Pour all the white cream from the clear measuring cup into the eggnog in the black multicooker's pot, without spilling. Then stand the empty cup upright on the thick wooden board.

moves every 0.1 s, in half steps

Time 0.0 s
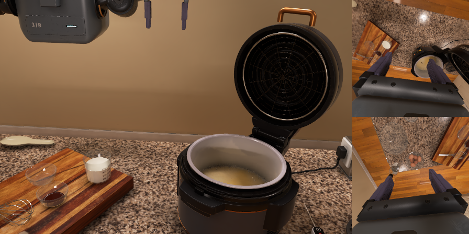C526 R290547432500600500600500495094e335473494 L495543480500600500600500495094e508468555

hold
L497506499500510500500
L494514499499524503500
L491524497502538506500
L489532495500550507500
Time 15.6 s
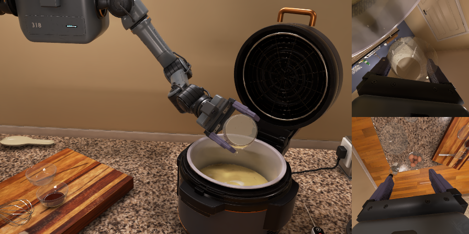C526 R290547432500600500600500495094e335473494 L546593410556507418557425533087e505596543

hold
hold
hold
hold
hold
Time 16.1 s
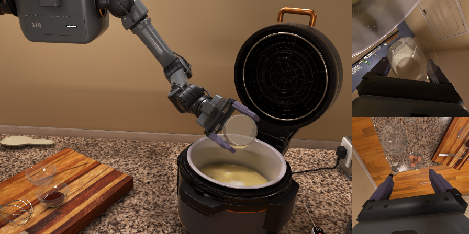C526 R290547432500600500600500495094e335473494 L546593410556507418557425532087e505596543

L498502494511500498500
L497506488523502495500
L495512482536506493500
L491516479547508491500
L488518479550510489500
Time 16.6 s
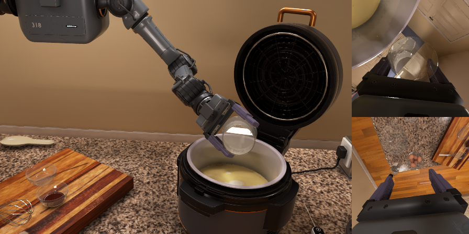C526 R290547432500600500600500495094e335473494 L545596406554525420553416510087e510592540

L487522480552514487500
L486524486551518486500
L483524489548520485500
L480524492545522485500
L479526494543524481500
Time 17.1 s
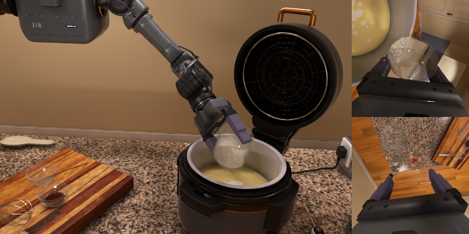C526 R290547432500600500600500495094e335473494 L541602402548553430538416462087e513586530

L478524500542528480500
L476520504541532478500
L476512507538532477500
L476504511534534475500
L471492514531536475500
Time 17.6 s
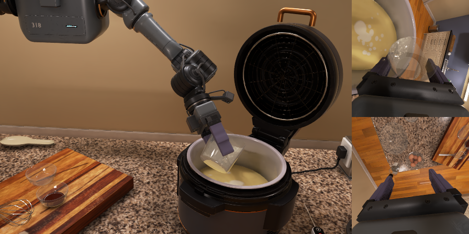C526 R290547432500600500600500495094e335473494 L533606404542568439499434425087e513582523

L469484518528536474500
L466480518524536472500
L463478520523538470500
L462476523522538468500
L459478522520538468500
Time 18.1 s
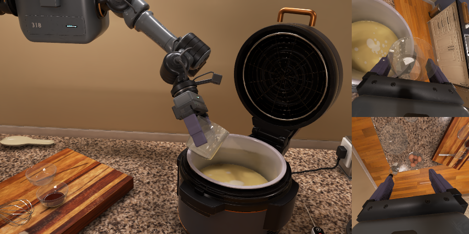C526 R290547432500600500600500495094e335473494 L524600410540570441455459421087e516578521

L456482520517538467500
L453486516513538465500
L444488510508540466500
L433490508507542467500
L418490511503544469500
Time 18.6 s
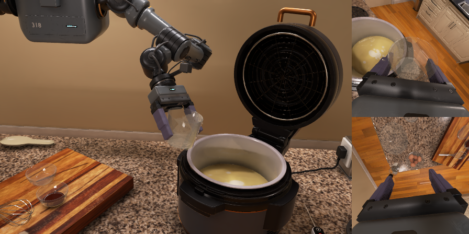C526 R290547432500600500600500495094e335473494 L508596414538563432419487443087e521572524

L405494515501546473500
L395500522498548479500e522474529
L390502530497550485500
L388510538497554492500
L392518543499556498500
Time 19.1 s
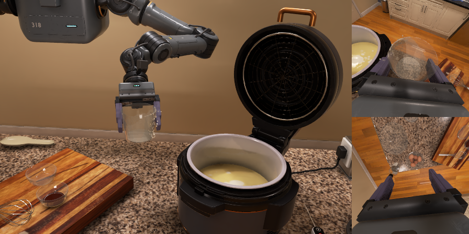C526 R290547432500600500600500495094e335473494 L478598422511557419401501487087e528564532

L396528550499554503500
L401538553499554503500
L409548555498556501500
L418558557498556501500
L429568556498554501500
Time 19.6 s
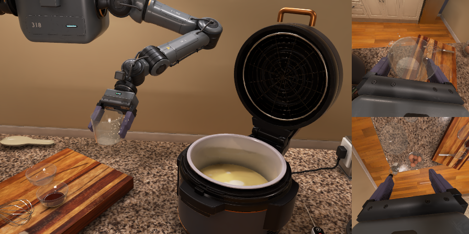C526 R290547432500600500600500495094e335473494 L453611437469557424408501538087e532556540

L437578554500554500500
L447588550501554502500
L457594543501550502500
L470594534500538500500
L479590526500526500500
